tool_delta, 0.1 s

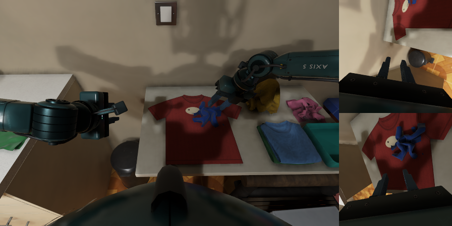R 175 421 419, -35 92 18, 94 35 0, 41. L -166 359 326, 15 69 71, -1 72 -69, 28. Base. Head 0 48. Camera 1407, 0 74 67, 100 0 0

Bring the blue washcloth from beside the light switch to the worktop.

R511513512485506496500 B500500500 E500500
